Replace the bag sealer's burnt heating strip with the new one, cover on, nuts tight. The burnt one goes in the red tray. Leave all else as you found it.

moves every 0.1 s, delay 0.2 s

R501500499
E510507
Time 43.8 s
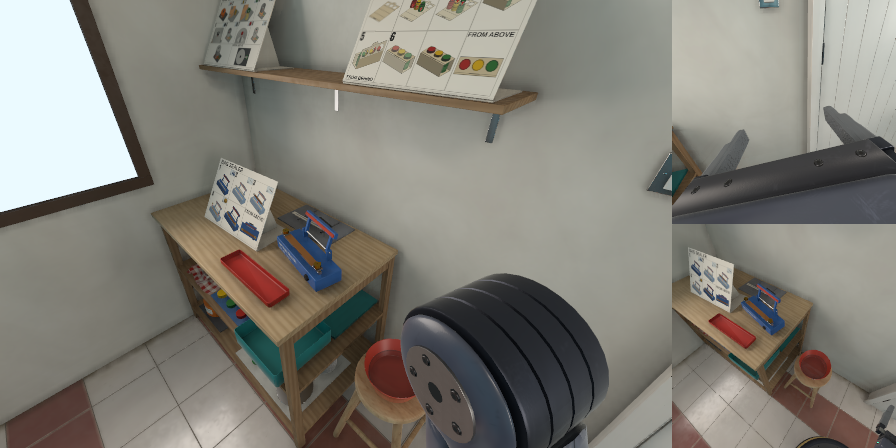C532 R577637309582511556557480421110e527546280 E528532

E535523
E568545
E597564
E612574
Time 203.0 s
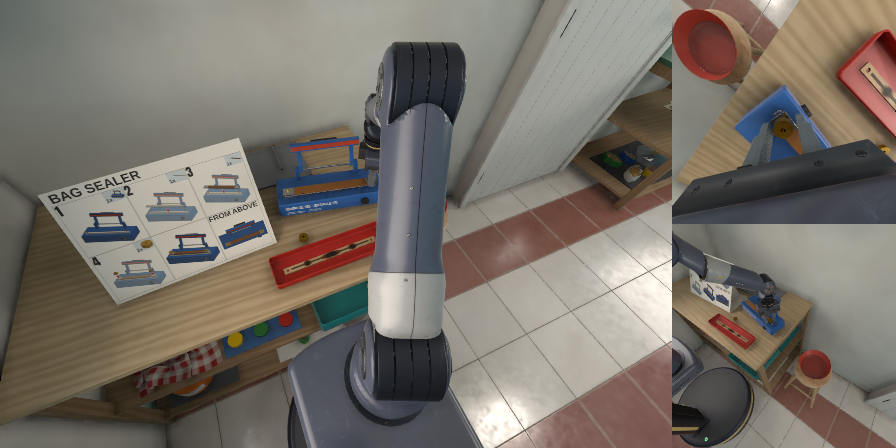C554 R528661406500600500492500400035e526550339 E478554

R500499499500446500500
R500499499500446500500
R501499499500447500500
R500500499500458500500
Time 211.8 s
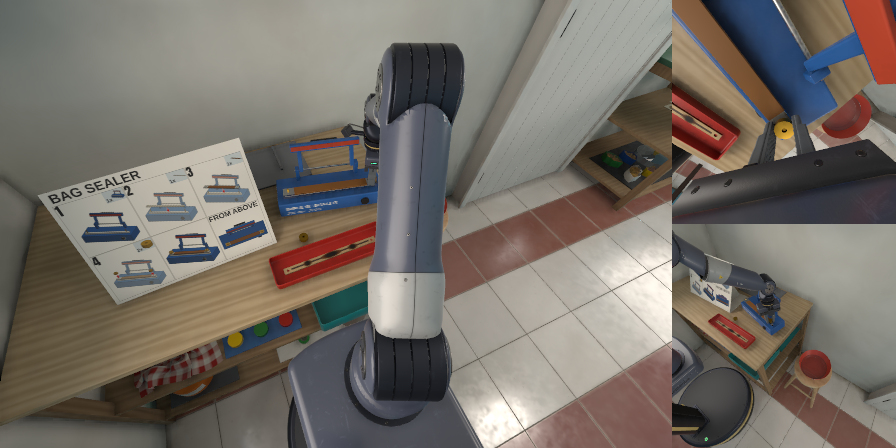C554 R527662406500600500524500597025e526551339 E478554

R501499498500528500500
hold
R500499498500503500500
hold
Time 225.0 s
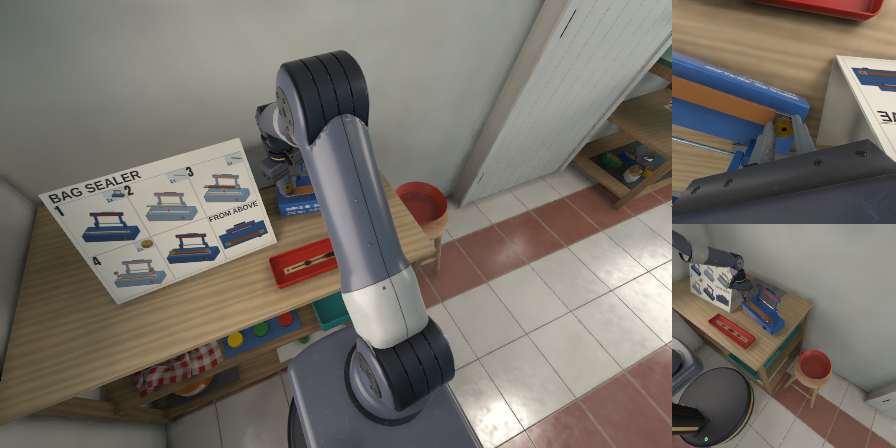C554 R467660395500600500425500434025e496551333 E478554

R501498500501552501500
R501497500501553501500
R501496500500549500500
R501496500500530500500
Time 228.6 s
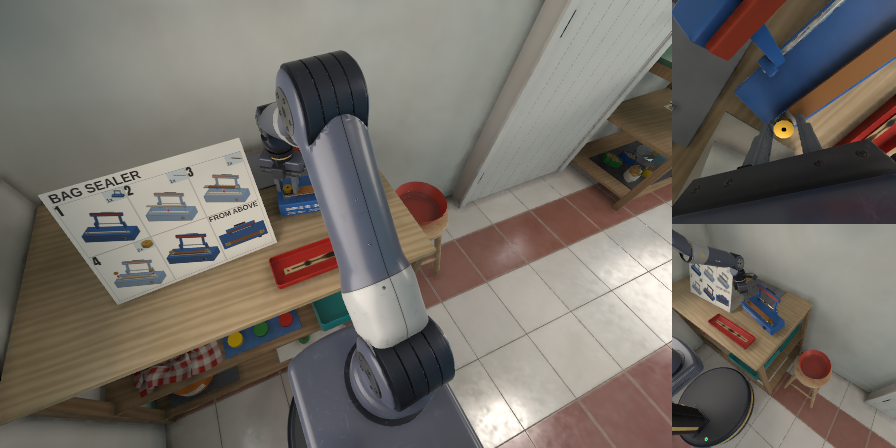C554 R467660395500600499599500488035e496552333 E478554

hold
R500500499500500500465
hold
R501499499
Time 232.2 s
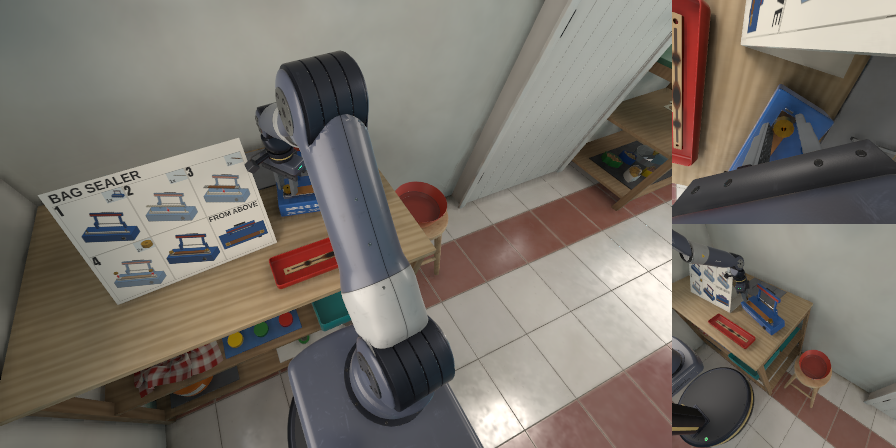C554 R467661395500600500414501550035e496552333 E478554

R501499500500446500500
R500499500500447500500
R500500499500447500500
R501500499500446500500
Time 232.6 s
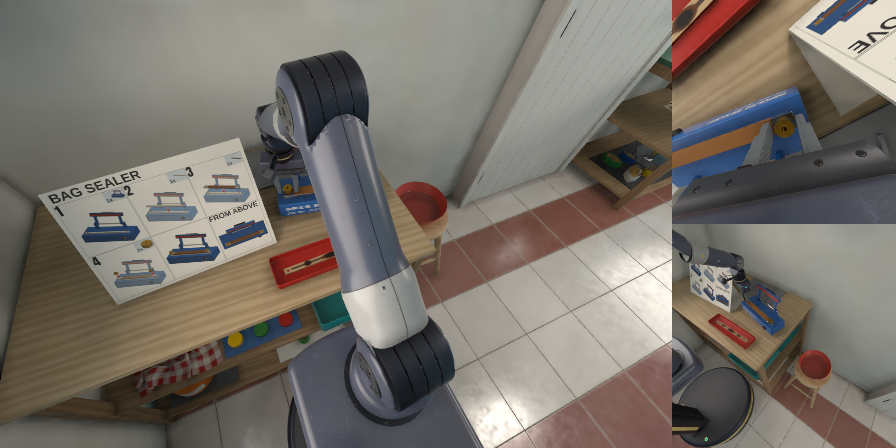C554 R467660395500600500402500480035e496552333 E478554

R501499499500447500500
R501499499500446500500
R501499499500447500500
R501499500501447500500
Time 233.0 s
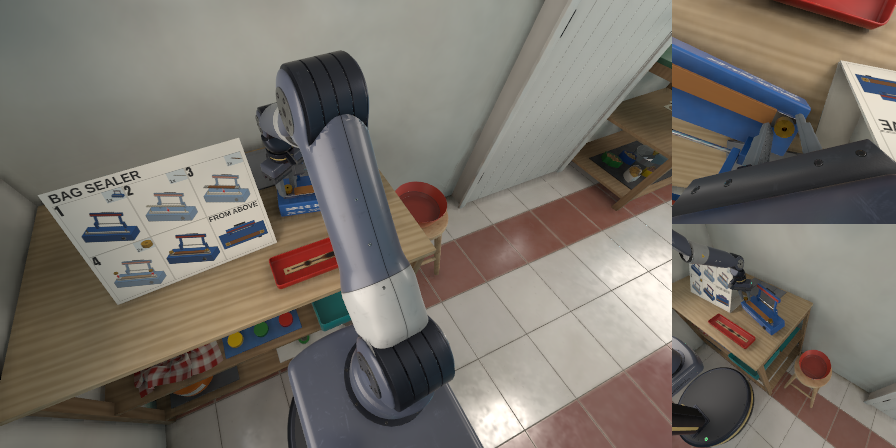C554 R467661395500600500447500415035e496552333 E478554

R501499500501447500500
R501499499500447499500
R501499499500446499500
R500499499500446500500
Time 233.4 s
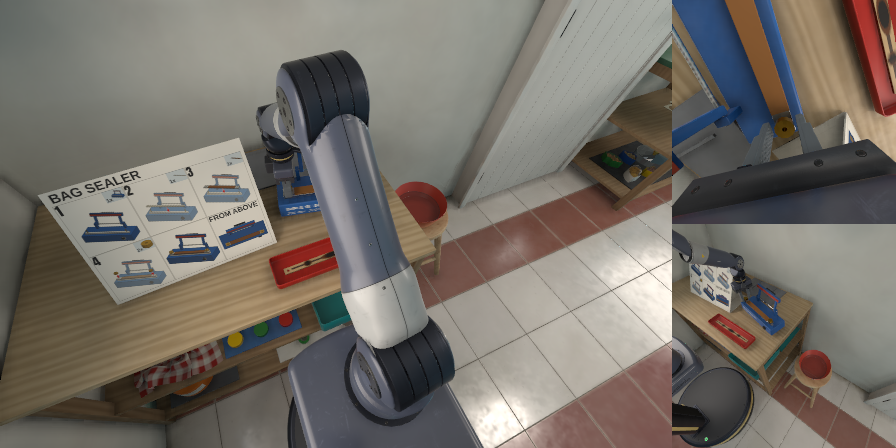C554 R467661395500600500525500403035e497551333 E478554

R500499499500447500500
R501499500500446500500
R501500500500450500500
R501500499500469500500
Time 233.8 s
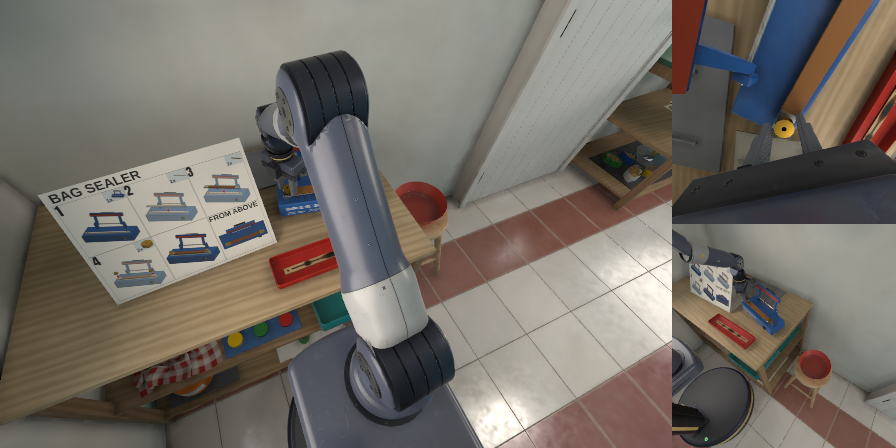C554 R466660395500600500592500461035e496552333 E478554

hold
hold
hold
R501499500501500500465
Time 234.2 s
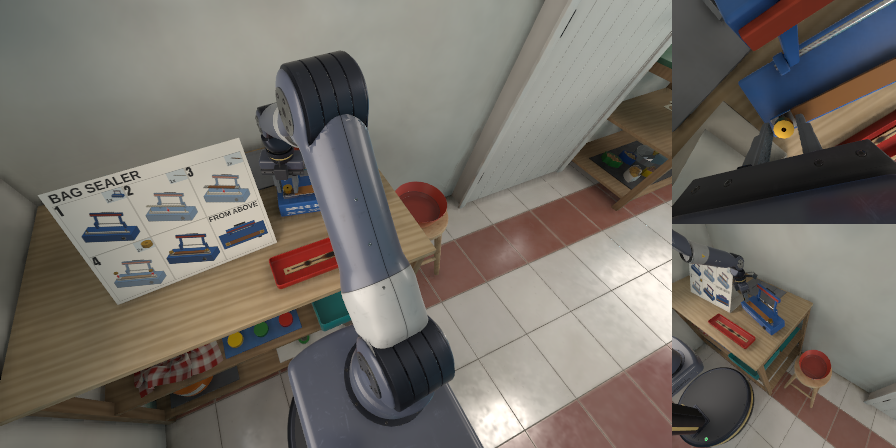C554 R467661395500600500600500498035e496552334 E478554

hold
hold
hold
R501499499
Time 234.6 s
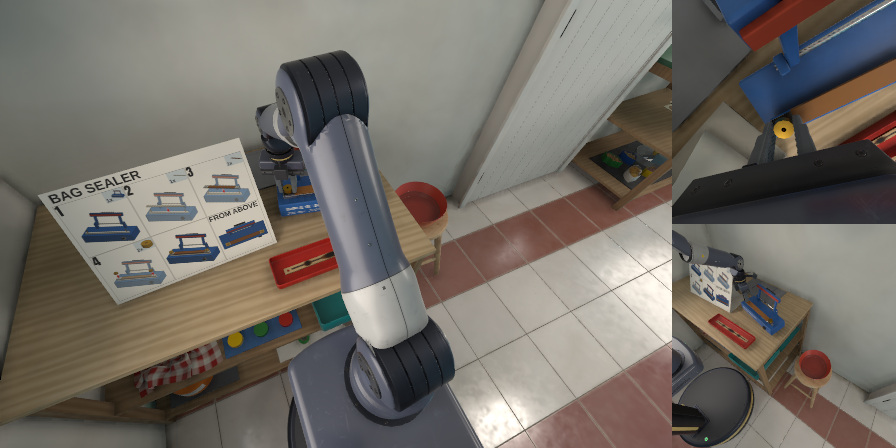C554 R467661395500600500600500498026e496552333 E478554

hold
R501499499500512500500
R501499499500534501500
R501499499500549501500
R501499499500554501500
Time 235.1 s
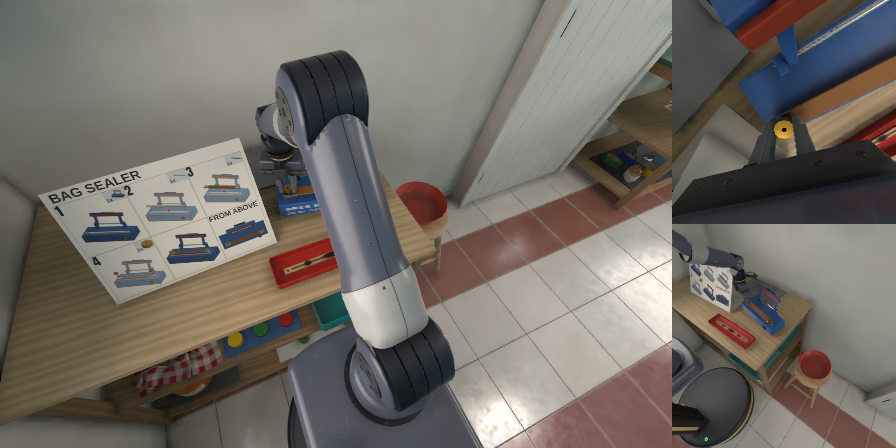C554 R467661395500600500599500484025e496552333 E478554

R501499499500554501500
R501499499500554501500
R500499499500553501500
R500499499500554501500
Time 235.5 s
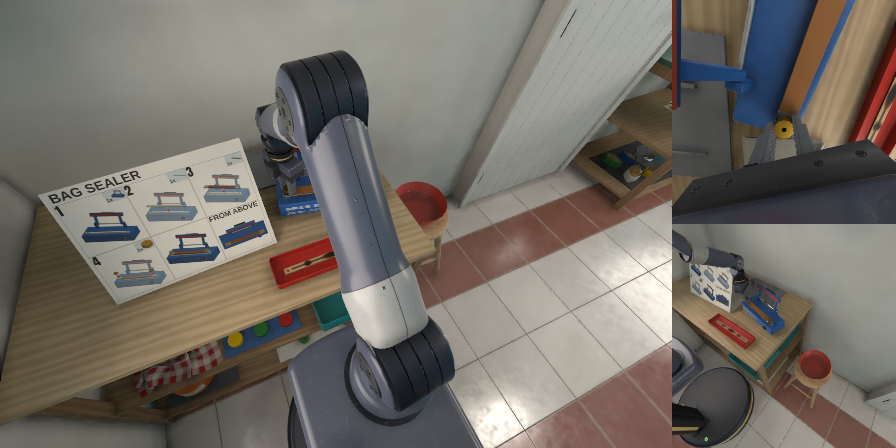C554 R467661395501600500565500424025e496552333 E478554

R500499500500554501500
R500499500501554501500
R500499500501553501500
R500499500501554501500
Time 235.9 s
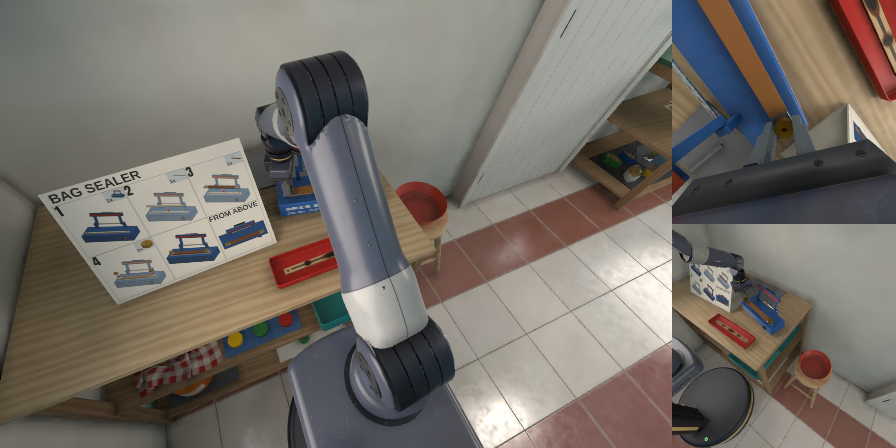C554 R467661395501600499479500402025e496552333 E478554

R500499500501554501500
R500499500501554501500
R501499500501554501500
R501499500500553501500
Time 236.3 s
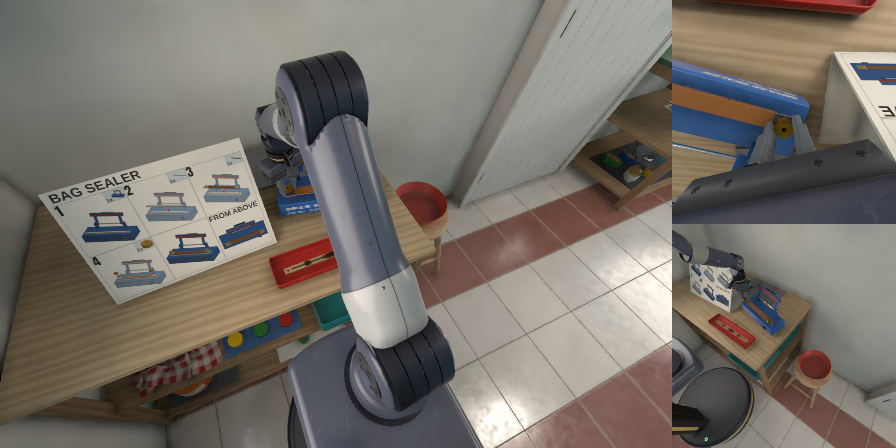C554 R467661395500600500420500440025e496552333 E478554

R501499500500553501500
R501499500500554501500
R501499500501542501500
R501499500501520500500
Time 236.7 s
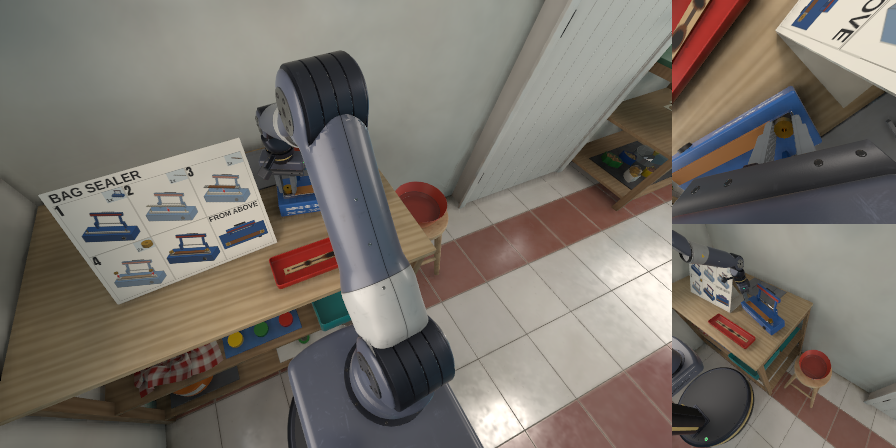C554 R467661395500600500401500516025e496552333 E478554

hold
hold
R501499500500500500514
R501499500500500500510
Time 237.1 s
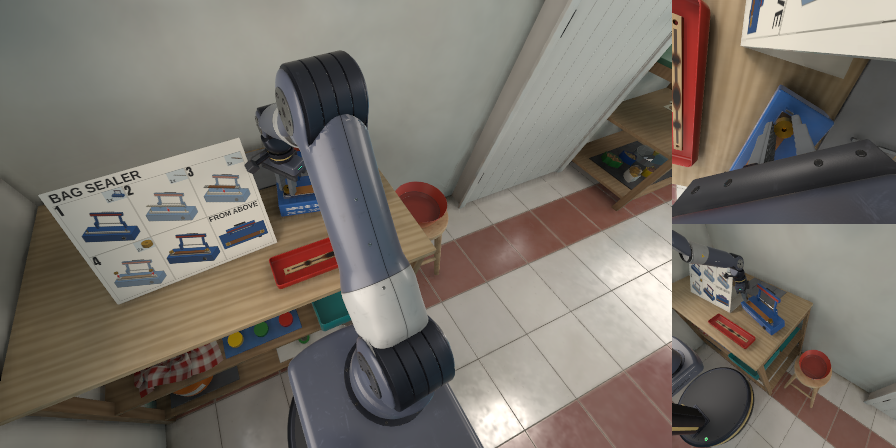C554 R467661395500600500415500552025e496552333 E478554

hold
hold
R501499499500496500500
R501499499500477500500
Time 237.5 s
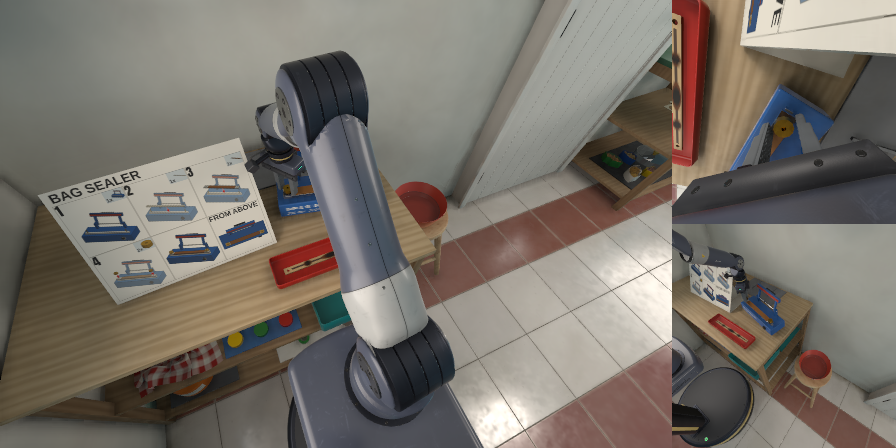C554 R467661395500600500415500552035e496552333 E478554

R501499500500457500500
R501499500500448500500
R501500499500447500500
R501500499500447500500
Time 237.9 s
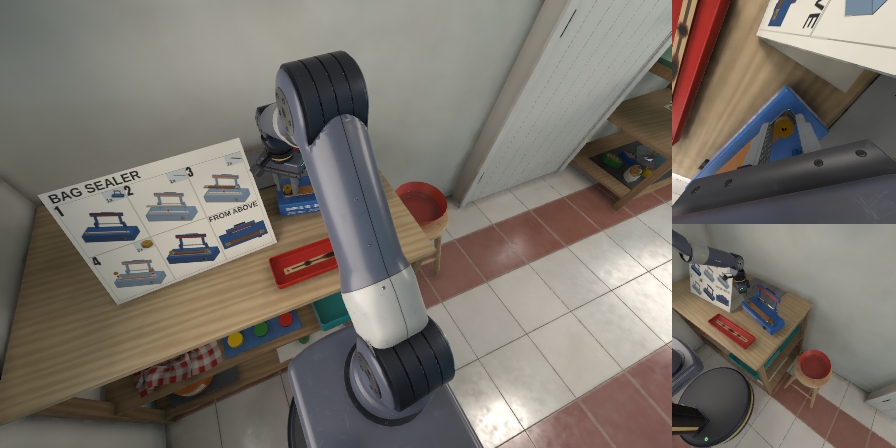C554 R467661395500600500402500521035e496552333 E478554

R501499499500446500500
R501499499500447500500
R500499499500447500500
R500499500500447500500
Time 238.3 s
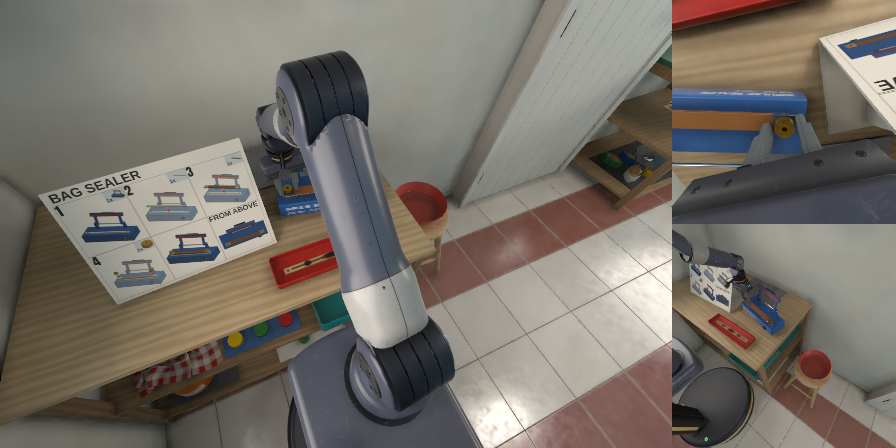C554 R467661395500600500418500443035e496552333 E478554

R501499500501446500500
R501499499501446500500
R501499499500447499500
R501499499500446499500
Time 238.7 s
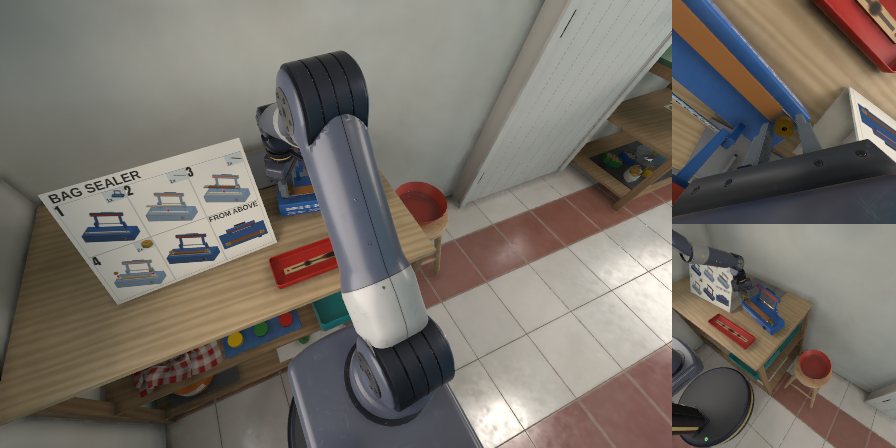C554 R467661395500600500485500401035e496552333 E478554

R501500499500446500500
R501499499500447500500
R501499500500446500500
R500499500500447500500
